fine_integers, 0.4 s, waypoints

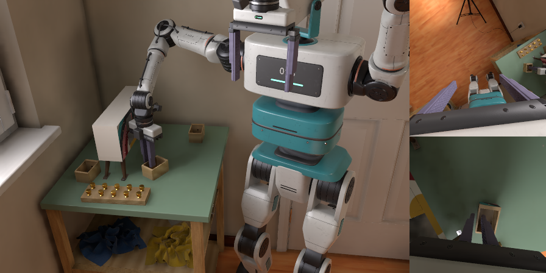R 253 -488 801, 0 0 -100, 9 100 0, 20. L 372 28 1275, 0 0 -100, 0 -100 0, 128. Base. Camera 1173 422 1630, -71 -50 -49, -56 83 -4
25298,-48846,80150,1456,31370,4,1974,37160,2779,127522,31400,22,2,12800,0,0,0

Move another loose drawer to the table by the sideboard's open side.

25329,-48845,84694,1470,31368,10,1974,37174,2749,127515,31401,22,0,12800,0,2,1
